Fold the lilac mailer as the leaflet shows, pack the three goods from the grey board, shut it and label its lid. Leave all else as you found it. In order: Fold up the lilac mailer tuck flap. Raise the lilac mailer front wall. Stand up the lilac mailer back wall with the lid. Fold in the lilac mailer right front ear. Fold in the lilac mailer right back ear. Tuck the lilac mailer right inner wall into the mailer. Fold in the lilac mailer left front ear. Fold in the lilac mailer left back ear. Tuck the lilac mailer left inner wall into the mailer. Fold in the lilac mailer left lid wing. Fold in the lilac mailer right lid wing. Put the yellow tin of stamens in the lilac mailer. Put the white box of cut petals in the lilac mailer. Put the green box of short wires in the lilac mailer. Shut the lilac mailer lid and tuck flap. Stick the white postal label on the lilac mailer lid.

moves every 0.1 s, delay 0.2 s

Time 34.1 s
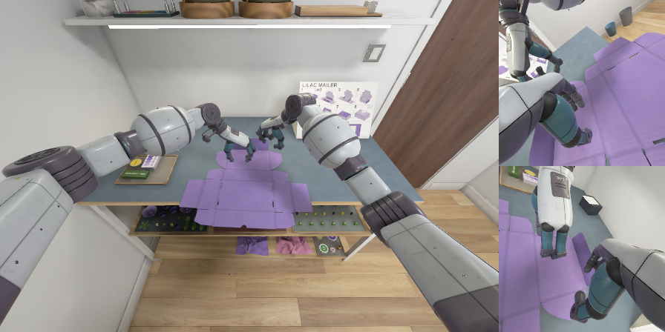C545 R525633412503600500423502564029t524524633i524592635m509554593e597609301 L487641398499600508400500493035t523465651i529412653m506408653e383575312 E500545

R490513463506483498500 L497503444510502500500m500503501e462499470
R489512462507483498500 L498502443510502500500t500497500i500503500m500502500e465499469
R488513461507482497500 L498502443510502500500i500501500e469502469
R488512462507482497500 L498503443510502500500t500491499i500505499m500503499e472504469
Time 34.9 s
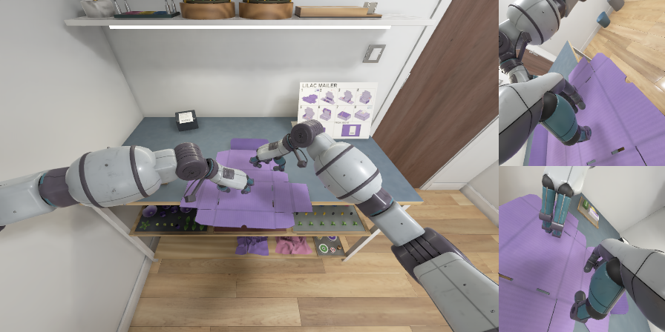C545 R518641381502597525401498516029t524524633i525592635m509554593e611619283 L485641350500592540400500498040t522471653i530411654m506410654e355577285 E500545

R496527486 L498504445511502501500t500496500i500505500m500505500e484515466
R499524496 L498516449511501500500t500496500i500504500m500505500e488522464
R500511500499499500500 L498530458512501500500i500504500m500504500
L499536469511501500500t500494499i500504499m500502499
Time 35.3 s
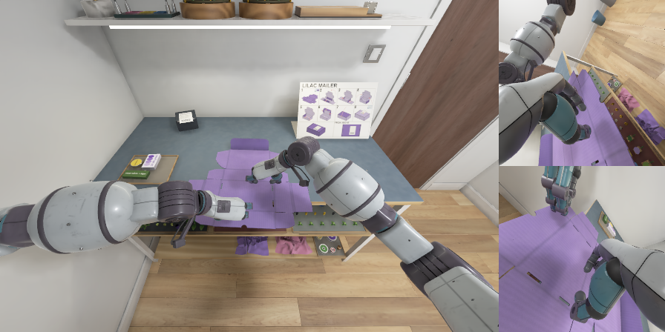C545 R515649372501595531400500502029t524524633i525592635m509554593e613622277 L485641330500585553400500501032t522468653i530416655m506416654e349581275 E500545

L500532480509500500500t501486496i500510497m500505498
L500523489505500500500t499500500i500500501m500501500
Lt500498499i500501500m500501500
L500503500t499507502i500495501m500498501
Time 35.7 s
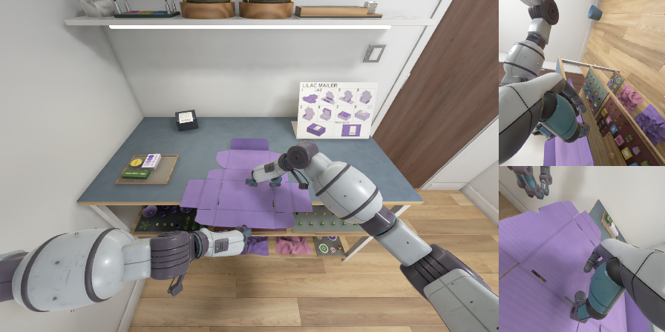C545 R515652372500595530400500501029t524524633i525592635m509554593e612622277 L484653316501575566400500501019t522461652i530423653m506420653e348593260 E500545

Li500497500
Li500497501
hold
R500502500 L499501500
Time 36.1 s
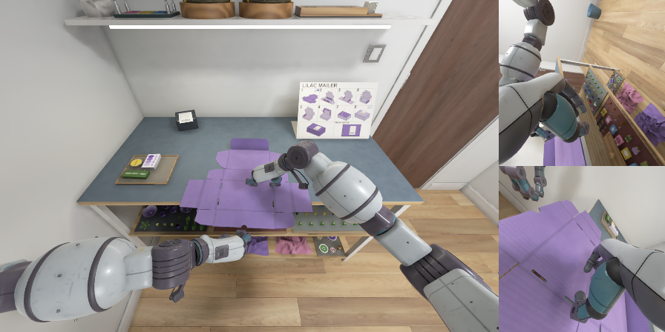C545 R515652372501595530400500501029t524524633i525592635m509554593e612622277 L484656315501574567400500502022t521463653i530421654m506420654e348595258 E500545

R499506499500501500500 L493507501500502500500
R498511498 L489513504500504500500
R497516496501502500500 L492516515
R498520496501503500500 L498513525
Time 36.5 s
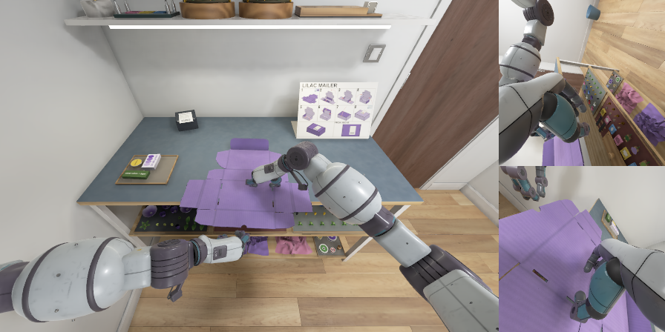C545 R514654371501595530400500502029t524524633i525592635m509554593e612623276 L482658316503574567400500504024t521464653i530420655m506420654e346593257 E500545

R499520496 L501494522498500501500
R499523495 L501474515495500501500e499478522
R499523495499500499500i500502503 L501464518492500500500
R499523496t502499502i499502504 L501465525488499500500m499499501
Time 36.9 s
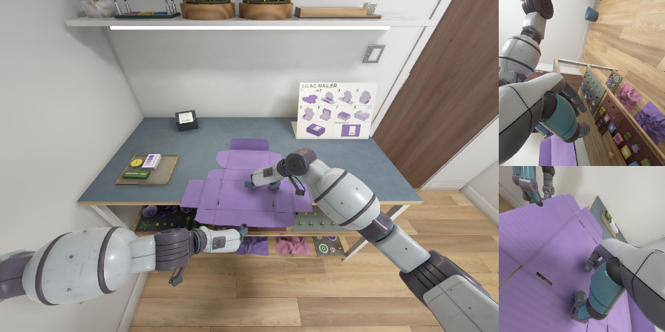C545 R514657372501595532400499506028t523524632i525592633m509554593e612625275 L481659323503576565400500506023t521464653i530420655m507421654e347592262 E500545

Ri499503505 L501470532485499501500
Rt504499503 L501477538484499501500m498498501
Rt505498503i499503506 L502487542483499501500
Ri499504506 L502497544483499501500
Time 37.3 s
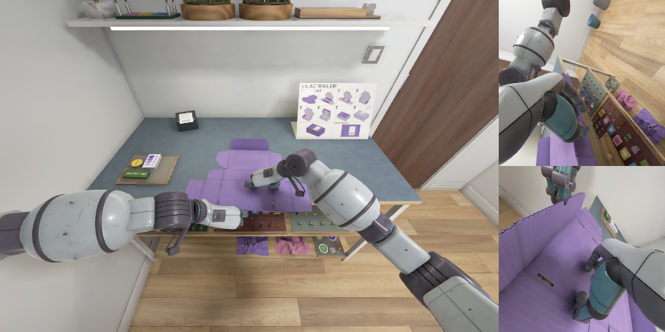C545 R513657372500595532400498506028t521525632i525591632m509554593e612626274 L482645334502587549400500506024t521464653i530420655m506420654e349576278 E500545

Rt506498503i499504506 L501505541483499500500
Rt507498503i499505506 L501509536484500500500m499498501e519492528
Ri498506507 L501511526487500501500e516496522
Rt507498503 L499511520490499501500m499496503e513500515
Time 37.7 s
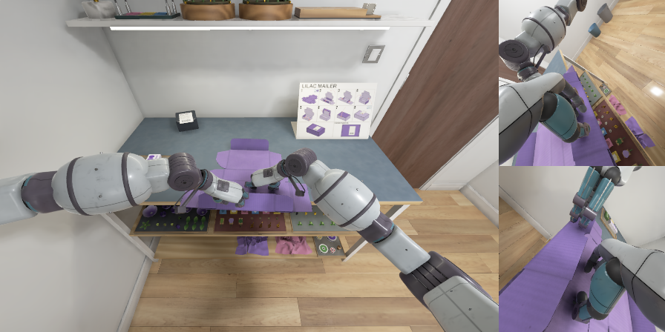C545 R513656372500595532400498506028t522524633i525591634m509554593e612625275 L483646348502596526400500506023t521464653i530420655m506422653e357570291 E500545

Rt507497503i498507506 L498510516m499493505
Rt507497503 Lm499491506
Rt507497503i498508506 Lm499490506
Rt508497503 Lm498488507
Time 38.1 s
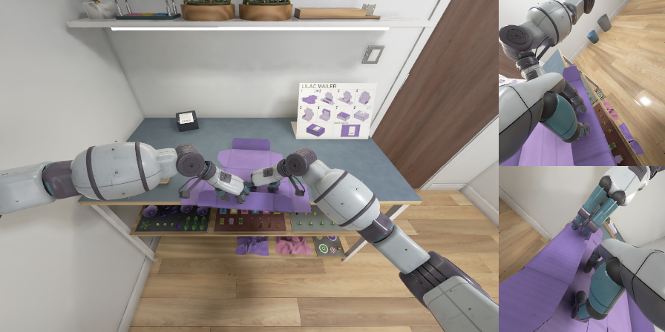C545 R513656372500595532400497506027t523525633i525591635m509554593e611626275 L483647351502598518400501506021t521464653i530420655m506426650e360570295 E500545

Rt508496502i498509505 Lm498487508
Rt508496502 Lm498486508
Ri498510505 L498507509m498484508
L498501503503499501500m497483508
Ri498511505 L498492496505499500500m497482508
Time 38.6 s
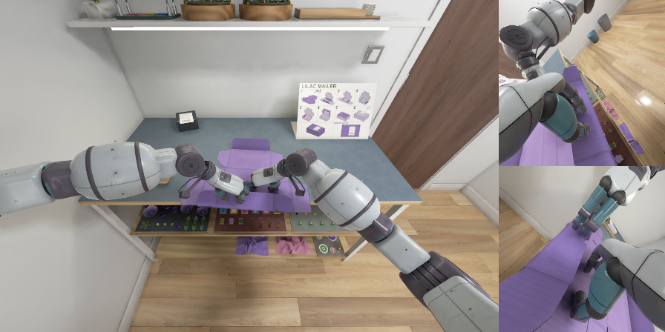C545 R513656372499595532400497506028t525524633i525591635m509554593e612626275 L483647351502598519400501506021t521464653i530420655m506425652e359570295 E500545

Rt506496503 L498476491502498500500m497483507
Ri498512505 L498462492498497500500t500501500i500499500m499488503
L494464507494493498500t500503500i500498500m500492501e492482497
Ri498512505 L489476523492487495500t500501500i500499500m501503498e495487498
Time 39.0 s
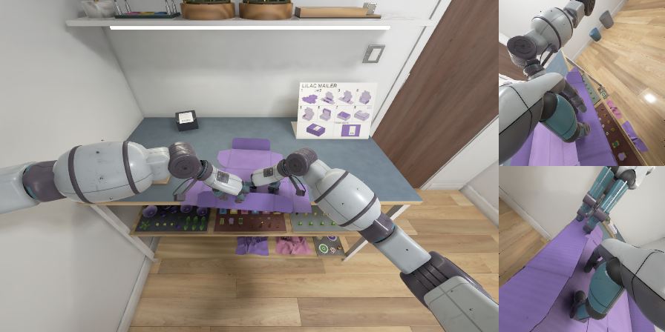C545 R513656372499595532400497506028t525524633i525591635m509554593e612625274 L482636346502597523400501504030t521464653i530419655m504407660e355565291 E500545

Ri498512505 L487486533491484494500t500504500i500497500m502507496
Rt505495503i498513505 L486491536491484494500t500502500i500499500m502511495
L486493537492484494500t500505500i500495500m501504496
Rt505494503 L487494537493484494500t500502500i500498500m500503498
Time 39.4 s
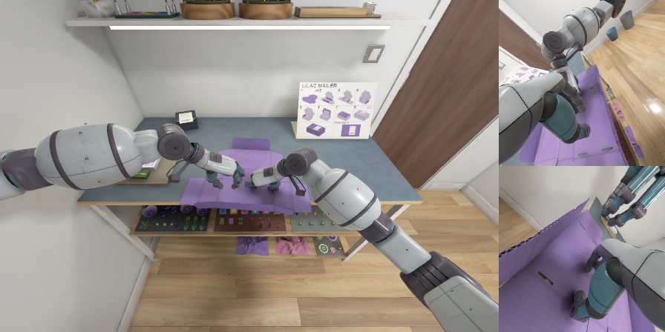C545 R513656371499595532400498506028t525525633i525591635m509554593e612625274 L478628355505599512401507485033t521467653i530417655m505410657e354562290 E500545

Ri498514505 L487494537493484494500t500505500i500495500m500497499e501498502
L488494537493484494500t500502500i500498500m500499500e502497503
Rt504494504 L491496538494484495500t501505500i500495500m500495500e505499506
Ri498515505 L496497539494483496500t501501500i500499500m500499500e509499511
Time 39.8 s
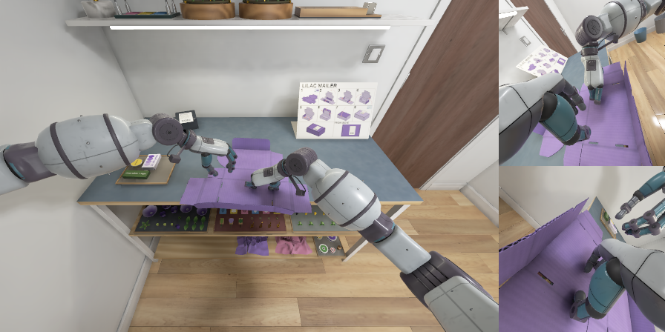C545 R513656371500595532400498506028t525524633i525591635m509554593e612625274 L472624372513599502410513458039t521472653i530412655m506412654e354562291 E500545

L504499540494483498500t500504500i500497500m500496500e515498518
Rt504493504 L510501541494483499500t500501500i500499500m500499500e520497523
Ri498516505 L515503541494482500500t500503500i500497500m500497500
L516503541494482500500t500501500i500499500m500499500
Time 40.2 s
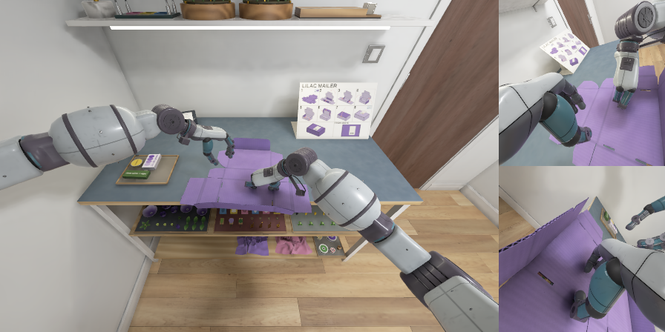C545 R514656372500595532400498506028t525525633i525592635m509554593e612625275 L473622386517598497422512438044t521474653i530410655m506410654e358561296 E500545

L516502541494482501500t500502500i500498500m500498500
Rt503492504i498516505 L516503540495482501500
L517503540495483501500t500502500i500498500m500498500e531495525
Rt503491504 L516503541494483501500e534494525
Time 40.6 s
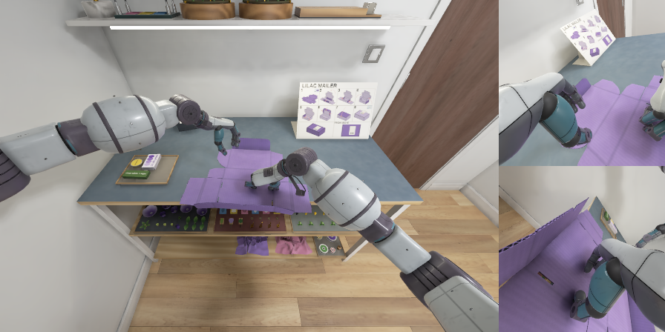C545 R513656371500595532400498506028t525525633i524592635m509554593e612625274 L480623404519598490445503417048t521476653i530408655m506407654e373561310 E500545

Ri498516505 L516503541494482501500t500502500i500498500e536495524
L517505541495482501500m500499500e539497524
L519507543495483501500t500502500e544498524
Rt504491504 L522511545494484501500e552500525
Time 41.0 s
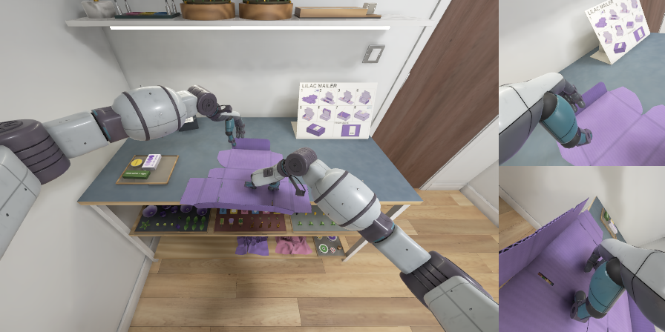C545 R513656371500595532400498506029t524524633i524592635m509554593e612625274 L488623421522597486468494405052t521478653i530406655m505406654e389559320 E500545

Ri498516506 L526518545495487501500e559504523
L527524541496491501500e562508520
Ri498517506 L523523533498494501500
L517519523499496502500
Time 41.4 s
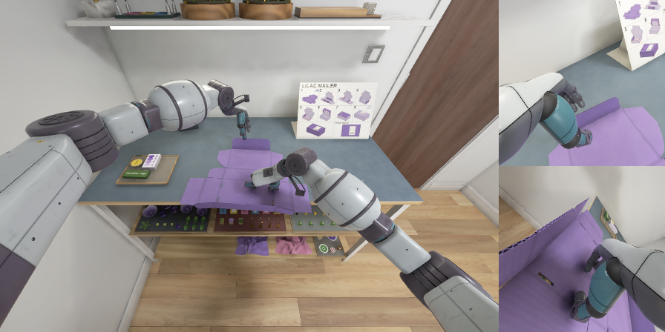C545 R513656371500595532400498506029t524524634i524593635m509554593e612625275 L497628436525595482485485402053t521479653i530405655m505405654e407560328 E500545

L509511514
Rt504490503
hold
hold
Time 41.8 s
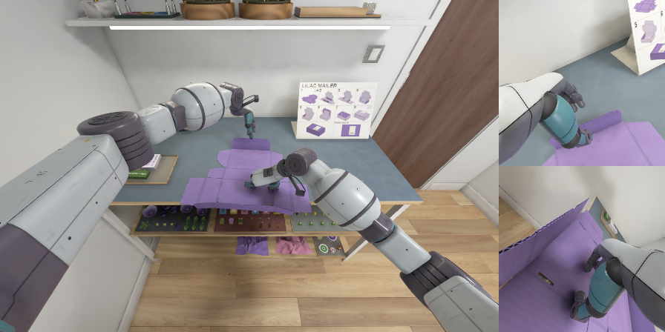C545 R513656371500595532400498506029t524524633i524593635m509554593e612625274 L503633444524595481490483402053t521479653i530405655m505405654e426562332 E500545

Rt504491503
Rt504492502
Rt504493502 L500504503
Rt503494501 L500505505
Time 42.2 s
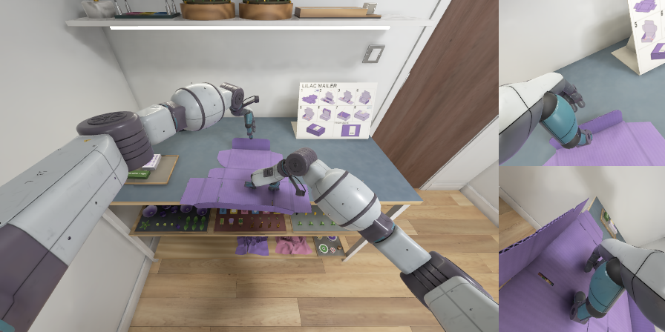C545 R513656371500595532400498506031t524523633i524593635m509554593e612625274 L503633444524595482490484402053t521479653i530405655m505405654e425562332 E500545

L500506505
Rt503495500
hold
Rt503494500
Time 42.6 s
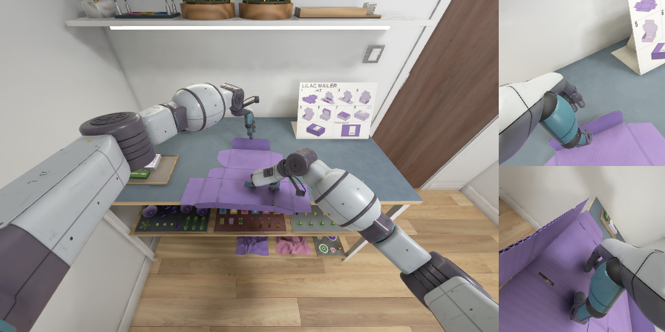C545 R513656371499595532400497506031t524522633i524593635m509554593e612625274 L503634444524595482490484402053t521479653i530405655m505405654e426563332 E500545

Rt504494500
L500505503t500499500i500501500m500501500
L501508502
Rt504494501i498516506 L502512501t500497500i500503500m500503500
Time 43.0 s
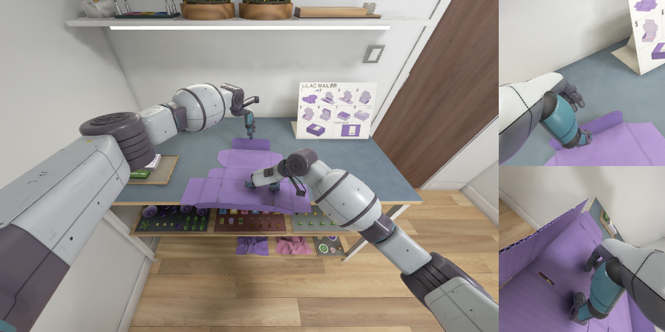C545 R513656371499595532400497506033t525521632i524593635m509554593e612625274 L503634444524595482490484402053t521479653i530405655m505405654e426563332 E500545

L502517500500501500500t501494500i500504500m500502500
L502519500499502500500t500499500i500502500m500501500
Rt504494500 L503519500t500498500i500503500m500503500
Rt504493500 L503517500500501500500t500497500i500505500m500505500
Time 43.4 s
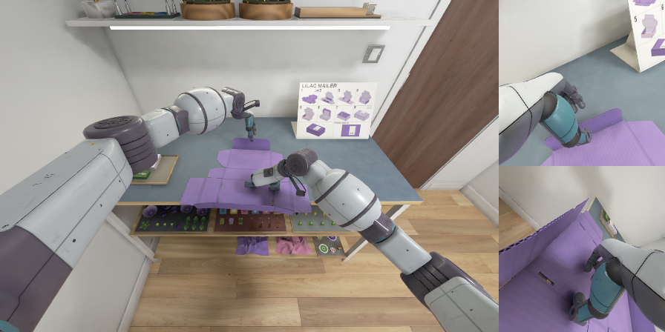C545 R513656371499595532400497506033t526520633i524593635m509554593e612625274 L504638444524595482489484402047t521475653i530409655m506408654e427565332 E500545

L501516499
L500514499t500496500i500505500m500505500
Rt503493500i498515506 L500512500t500496500m500504500
L500511500i500505500m500505500
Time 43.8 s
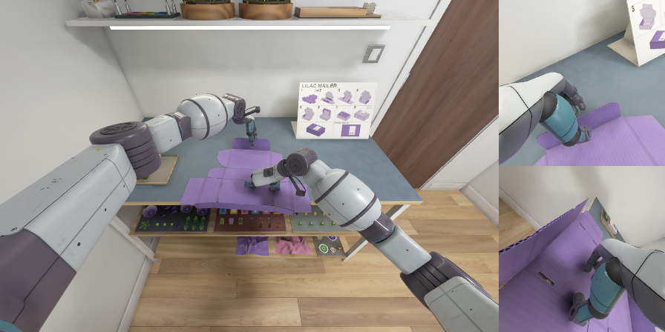C545 R513656371499595532400497506034t526519633i524593635m509554593e612625274 L504644442523595481488484402039t522473653i530413655m506412654e428568331 E500545

L500510499t500496500m500504500e498501499
L499510499t500496500i500504500m500504500e497500499
L499508500t500496500
L500507501t500499500m500501500
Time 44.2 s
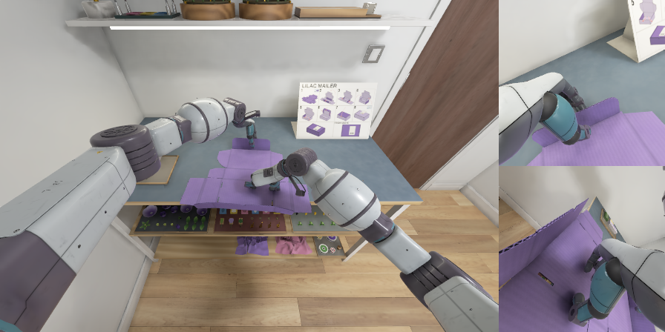C545 R513656371499595532400498506034t526519633i524593635m509554593e612625274 L505648441523595481488484402030t522469653i530418655m506418654e428570331 E500545

Lt500494499i500505499m500502500
Lt499500500i500502500m500501500
Lt499497500i500505500m500504500
Lt500497500i500504500m500505500
